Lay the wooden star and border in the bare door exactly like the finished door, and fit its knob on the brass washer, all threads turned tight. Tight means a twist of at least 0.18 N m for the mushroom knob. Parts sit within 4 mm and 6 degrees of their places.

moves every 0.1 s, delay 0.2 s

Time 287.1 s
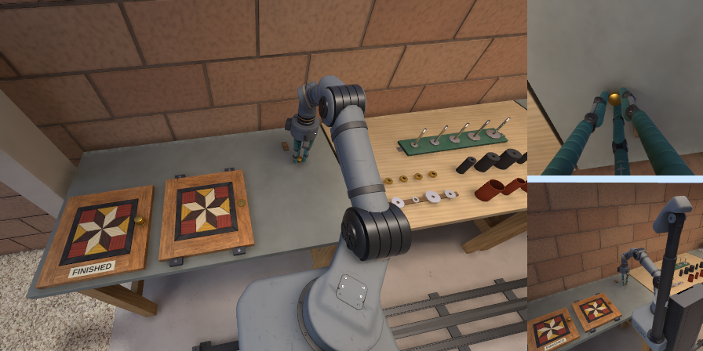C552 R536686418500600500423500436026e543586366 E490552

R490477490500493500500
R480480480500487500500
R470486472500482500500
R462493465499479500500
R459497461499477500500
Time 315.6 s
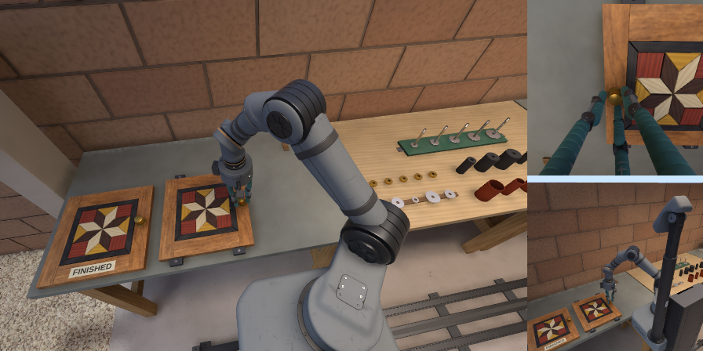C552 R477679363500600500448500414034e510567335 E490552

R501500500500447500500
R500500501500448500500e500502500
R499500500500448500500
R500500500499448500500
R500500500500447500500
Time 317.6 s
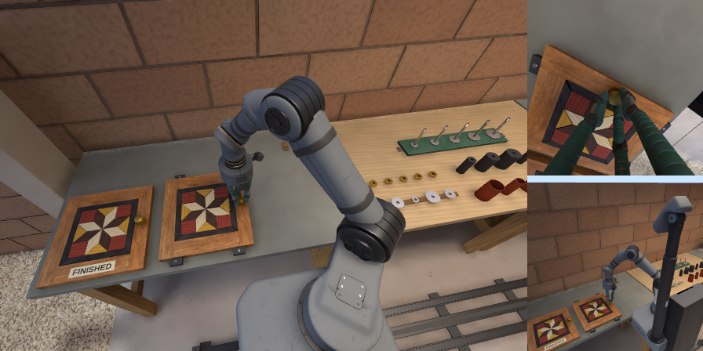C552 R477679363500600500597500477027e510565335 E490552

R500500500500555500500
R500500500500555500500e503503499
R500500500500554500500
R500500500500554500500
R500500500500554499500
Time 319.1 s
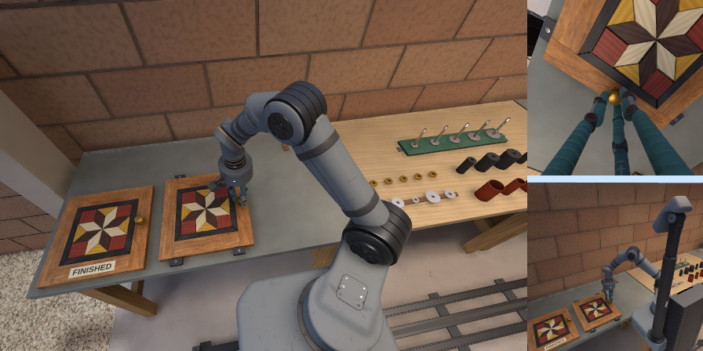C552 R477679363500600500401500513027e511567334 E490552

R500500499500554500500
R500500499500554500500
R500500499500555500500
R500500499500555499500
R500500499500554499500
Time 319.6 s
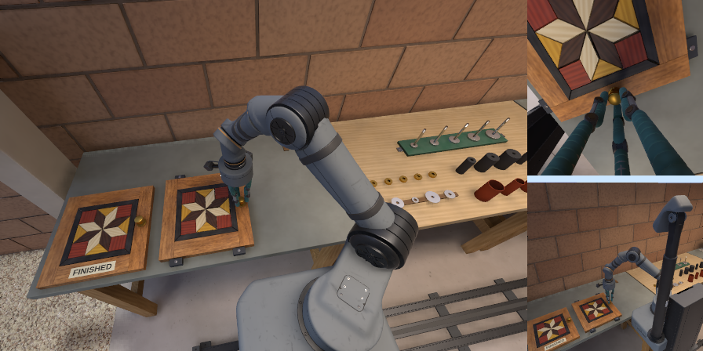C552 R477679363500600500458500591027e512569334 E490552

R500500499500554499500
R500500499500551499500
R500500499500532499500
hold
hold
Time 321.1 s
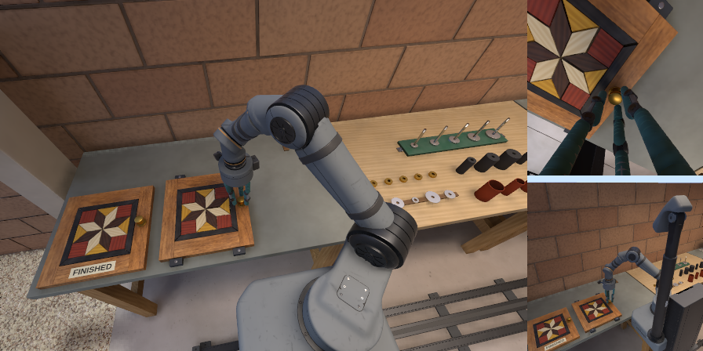C552 R477679363500600500493500600034e512569334 E490552

R500500501499448500500
R500500500499448500500
R500500500500447501500
R500500500500447501500
R500500500500448500500
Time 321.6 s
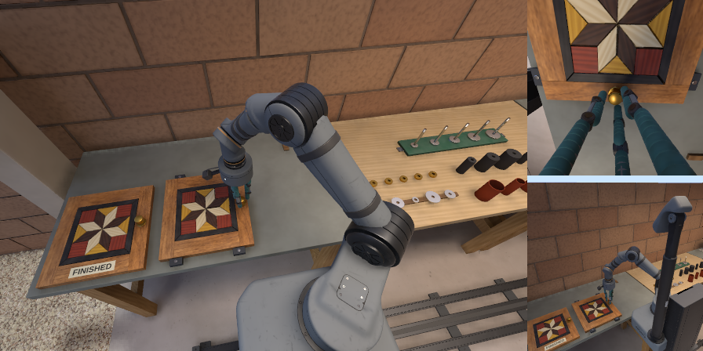C552 R477679363500600500413500550034e512568334 E490552

R500500500500448500500
R500500500500447500500
R500500500499447500500
R500500500499447500500e500503501
R500500500500447500500
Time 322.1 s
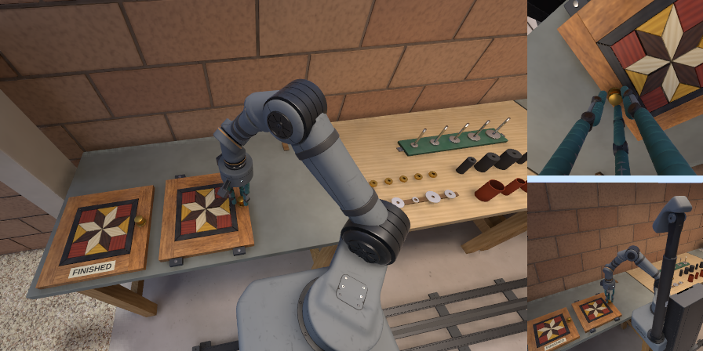C552 R477679362500600501411500455034e511566335 E490552

R501500500500448500500
R500500500500448500500
R499500500500448500500
R500500500500447500500
R501500500499447500500
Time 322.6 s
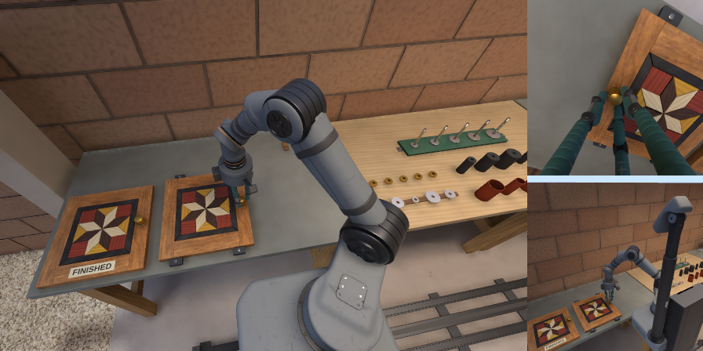C552 R477679363500600500488500401034e510566335 E490552

R500500500499447500500
R499500500500447500500
R500500500500448500500
R500500500500448500500
R500500500500447501500e501502500
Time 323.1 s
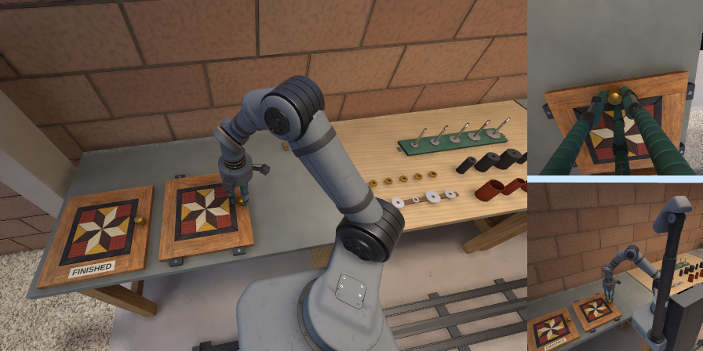C552 R477679363500600500576500435034e510565335 E490552

R500500500500449501500
R501500500500457500500
R500500500500467500483
R499500500500480500500
R500500500500492500500
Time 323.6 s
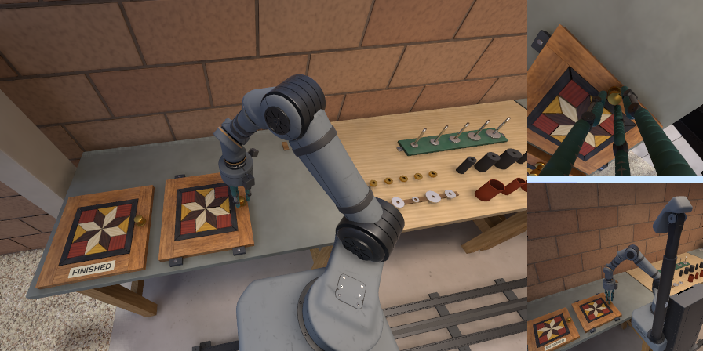C552 R477678363500600500598500522034e510565335 E490552

R500500500500501500500
R500500500500510500500
R500500500500528500500
R500500500500545500500
R500500500500553499500
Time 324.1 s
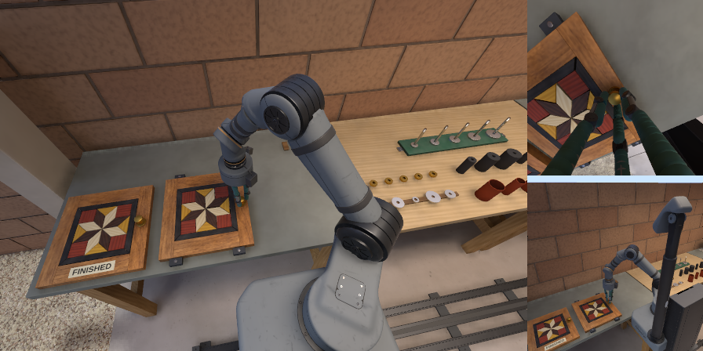C552 R477679363500600500594500534027e509565335 E490552

R500500500500555499500e501502499
R500500500500555500500
R500500500500554500500
R500500500500555500500
R500500500500555500500
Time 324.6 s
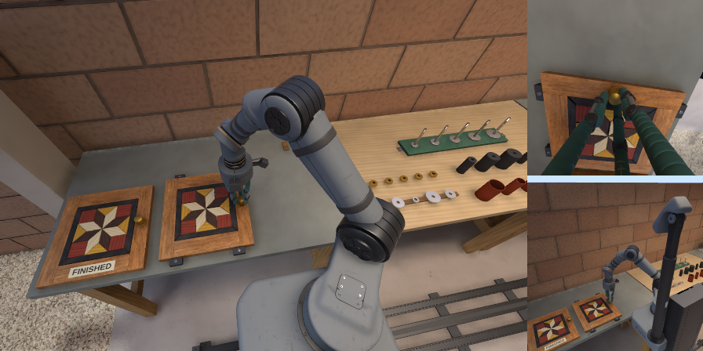C552 R477678363500600500588500452027e510565335 E490552

R500500500500555500500e503503499
R500500499500554499500
R500500499500554499500
R500500499500555499500
R500500499500555499500
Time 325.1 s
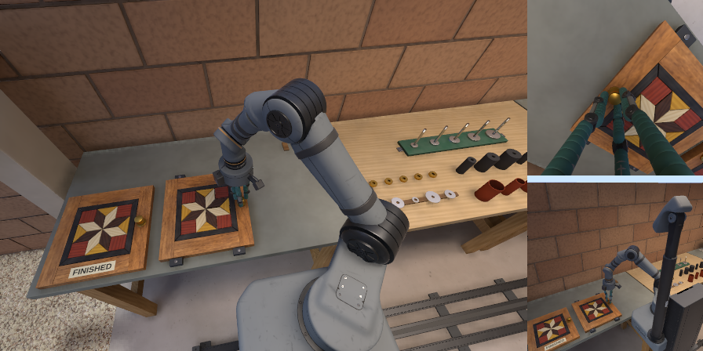C552 R477679363500600500496500400027e510567335 E490552

R500500499500555499500
R500500499500555499500
R500500499500555499500e501503499
R500500500501555499500
R500500500501554500500
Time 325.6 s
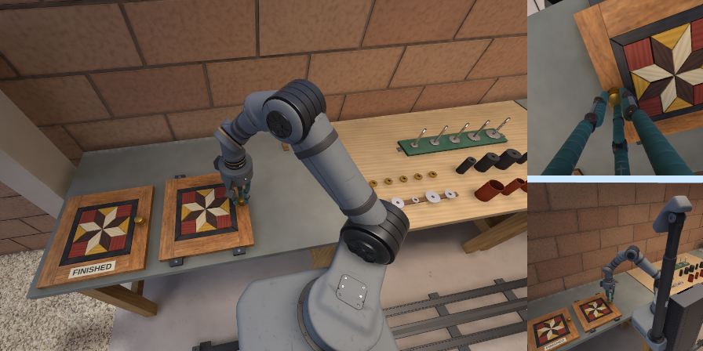C552 R477679363500600500413500451027e511567335 E490552

R500500500500555500500
R500500500500555500500
R500500500501554500500e504504497
R500499499501555499500
R500499499501555499500
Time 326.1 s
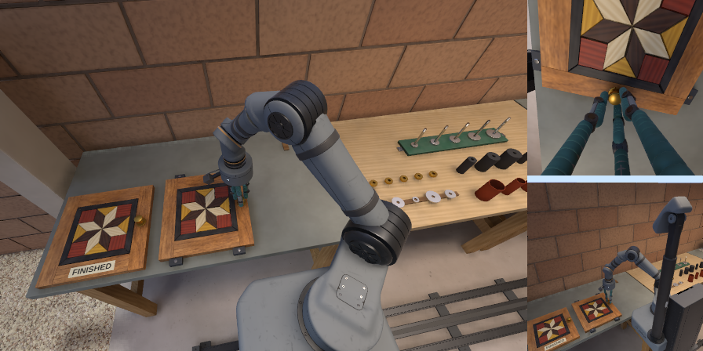C552 R477679363500600500413500549027e511567335 E490552

R500500500500555500500
R500500499500556500500
R500500499500554500500
R500501499500548499500
R500501499500540500500
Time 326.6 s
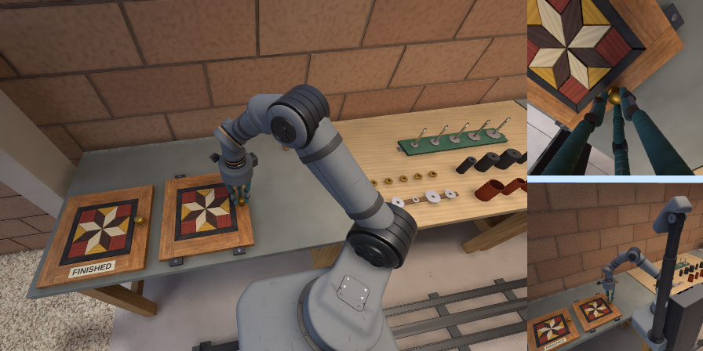C552 R477678363500600500485500599027e512569334 E490552

R500501500500528500500
R500501499500517500500
R500501500499510500500
R500501500499507500500
R500501500500505500500
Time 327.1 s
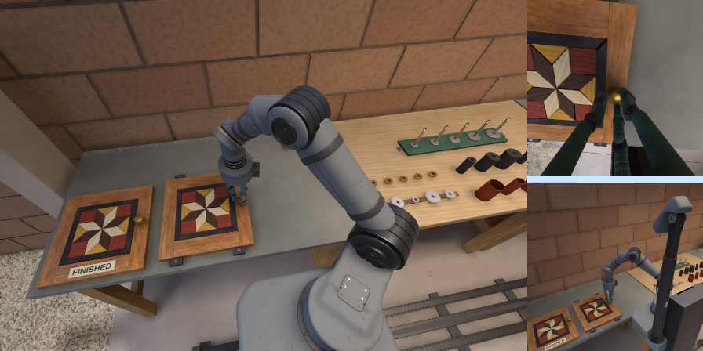C552 R477678363500600501555500584026e513569333 E490552

R500501499500503500500
hold
hold
R500501499500501500516
hold
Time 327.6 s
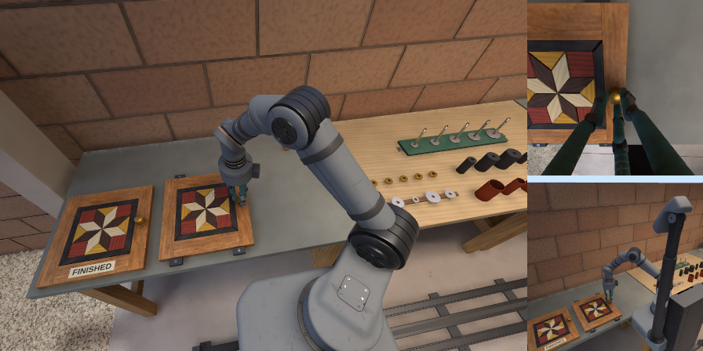C552 R477678363500600500560500580026e513569333 E490552

R500501500
hold
hold
hold
R500497500
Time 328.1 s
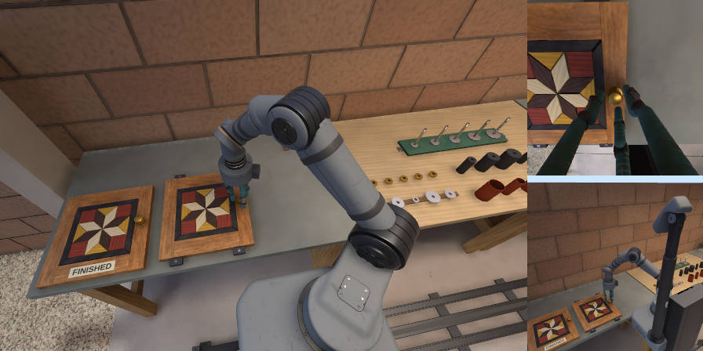C552 R477679363500600500561500579042e513569334 E490552

R500492500
R500485500500500500518
R500479500
R500470500
R500462499
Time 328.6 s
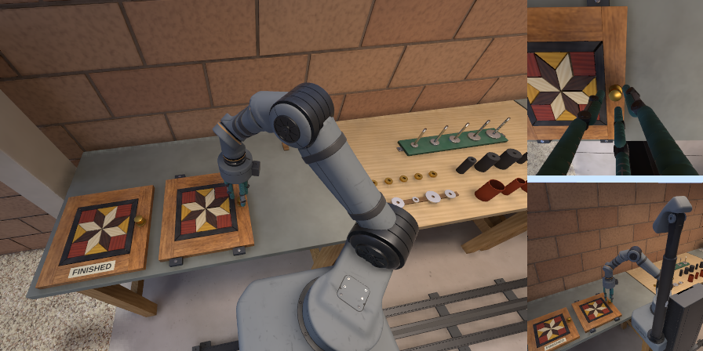C552 R477674362499600500561500579044e514567333 E490552

R500456495
R501452491
R502455486
R504464481499500499500
R504478477
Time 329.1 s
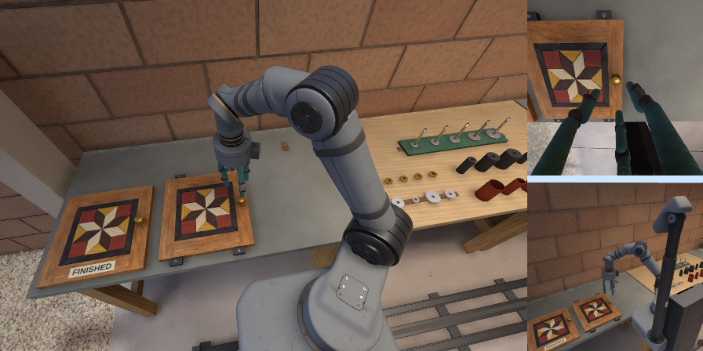C552 R477652360499600501561500579060e520557327 E490552

R504491476
R504498481
R502500487
R501500493
hold
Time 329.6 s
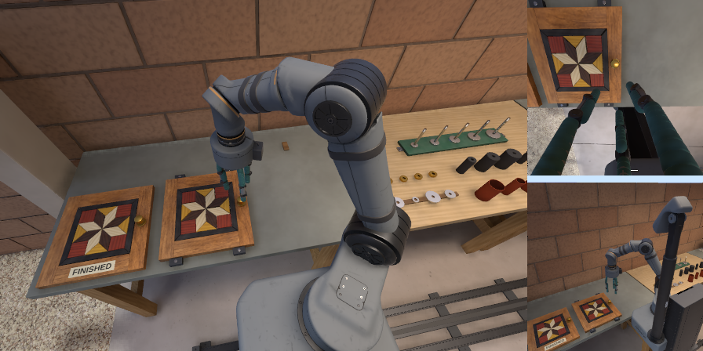C552 R480643349500600500561500579060e525550319 E490552

hold
hold
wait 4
R500501500
hold
R500501500
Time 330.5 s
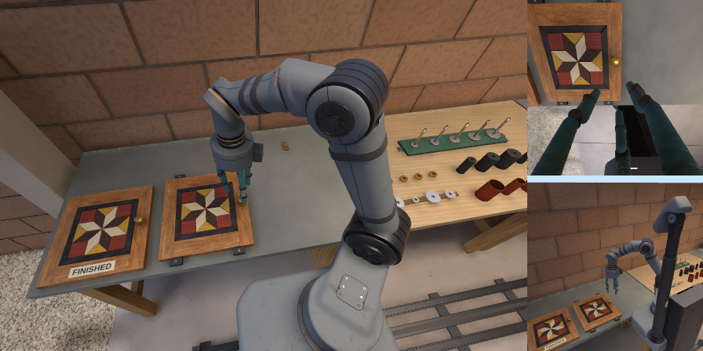C552 R480643348500600500561500579060e526550318 E490552

hold
hold
hold
hold
hold
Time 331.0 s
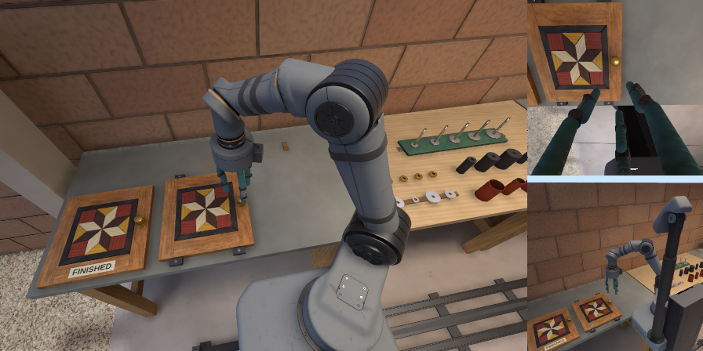C552 R480644348500600500561500579060e525550318 E490552

hold
hold
hold
hold
hold
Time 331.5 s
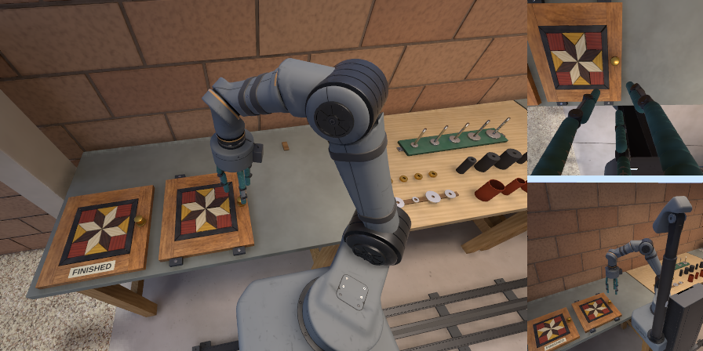C552 R480644348500600500561500579060e525550318 E490552

done
